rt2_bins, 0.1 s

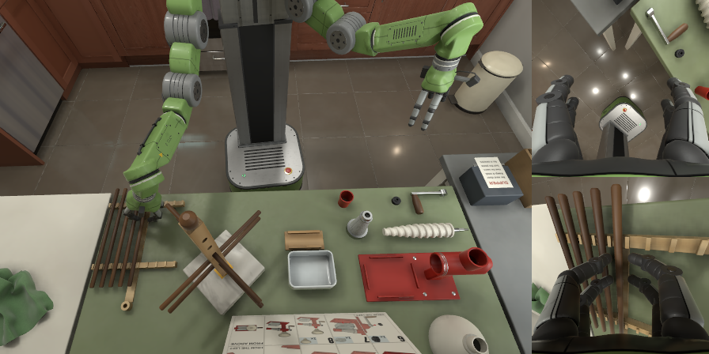R 563 -429 33, -3 -37 -93, 7 93 -37, 22, tips 19 -19 147, 18 19 147, -18 19 147, -18 -19 146. L 402 488 210, 15 13 -98, 71 -71 2, 126, tips 18 74 147, 18 -74 147, -18 -74 147, -18 74 147. Base. Camera 953 -60 854, -50 4 -86, 11 99 -2

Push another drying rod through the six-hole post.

0 128 128 127 128 128 128 211 128 128 128 128 128 128 128 128 128 128 128 128 128 128 128 128 128 128 0 128 128 128 128 128 128 128 128 128 128 128 128 128 128 128
